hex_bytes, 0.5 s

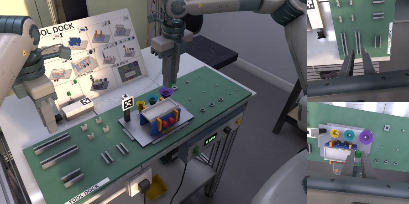R 62 472 661, 1 100 0, 79 0 61, 19. L -270 470 452, 0 100 0, 66 0 -75, 22. Base. Camera 1485, 1 65 76, 100 -2 0

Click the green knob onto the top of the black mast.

97D2D16B7800800800FFF7FB801801800800800D4D800800800
